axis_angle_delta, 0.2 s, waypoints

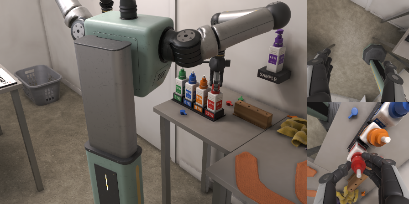R 431 -213 1024, 0 0 -100, 93 36 0, 30, tips 0 -23 145, 23 18 145, 0 25 147, -23 17 145. L 442 427 1158, 0 0 -100, 0 -100 0, 126, tips 0 76 145, 23 -74 147, 0 -74 147, -23 -74 147. Base. Camera -917 -717 1720, 74 47 -48, 53 -85 -3

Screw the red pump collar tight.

right position: 0.0 0.0 0.0; rotation: 0.00 0.00 -1.00 16.0; gripper: 1.5; thumb: 0.0 0.4 -0.1; index: 0.0 0.0 0.0; middle: 0.0 -0.6 -0.2; ring: 0.0 0.0 0.0
left position: -0.1 0.0 0.0
base: 0.0 0.0 0.0
